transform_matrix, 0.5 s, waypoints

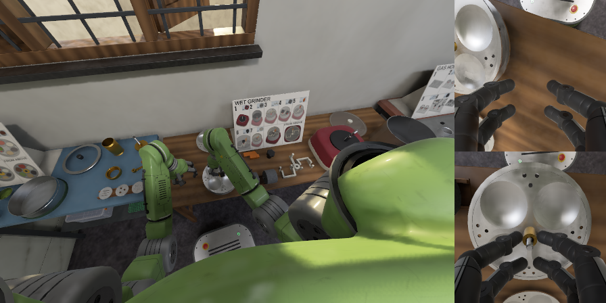R 411 -83 96, 0 0 -100, 4 100 0, 16, tips 19 -16 146, 18 16 147, -18 11 145, -18 -11 144. L 427 71 99, 4 -22 -97, -20 95 -23, 38, tips 19 28 147, 18 -27 147, -18 -27 147, -18 27 146. Base. Camera 98 -21 777, 50 -16 -85, -31 -95 0
right matrix: -0.999 0.045 0.001 0.411 0.045 0.999 0.000 -0.083 -0.001 0.000 -1.000 0.096; gripper: 0.016; thumb: 0.019 -0.016 0.146; index: 0.018 0.016 0.147; middle: -0.018 0.011 0.145; ring: -0.018 -0.011 0.144
left matrix: -0.980 -0.195 0.039 0.427 -0.199 0.954 -0.223 0.071 0.007 -0.226 -0.974 0.099; gripper: 0.038; thumb: 0.019 0.028 0.147; index: 0.018 -0.027 0.147; middle: -0.018 -0.027 0.147; ring: -0.018 0.027 0.146
base: 0.000 0.000 0.000

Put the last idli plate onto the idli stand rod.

right matrix: -0.999 -0.042 -0.007 0.500 -0.042 0.994 0.103 -0.069 0.003 0.103 -0.995 0.096; gripper: 0.037; thumb: 0.019 -0.026 0.146; index: 0.018 0.026 0.147; middle: -0.018 0.026 0.146; ring: -0.018 -0.026 0.146
left matrix: -0.998 0.059 -0.019 0.522 0.061 0.973 -0.225 0.103 0.005 -0.225 -0.974 0.099; gripper: 0.037; thumb: 0.019 0.027 0.147
